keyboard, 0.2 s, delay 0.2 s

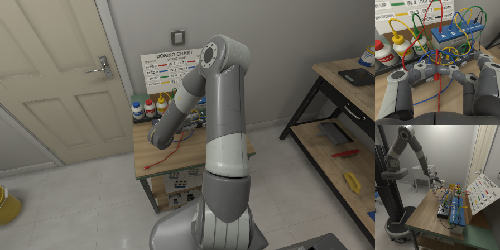R -46 731 663, 22 50 84, 97 0 -26, 0, tips 0 -13 158, 30 94 176, 0 8 160, -30 94 176. Base. Head -28 50. Camera 1665, 0 77 64, 100 0 0

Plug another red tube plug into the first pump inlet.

> a29 f1 w9 i6 e8 l3
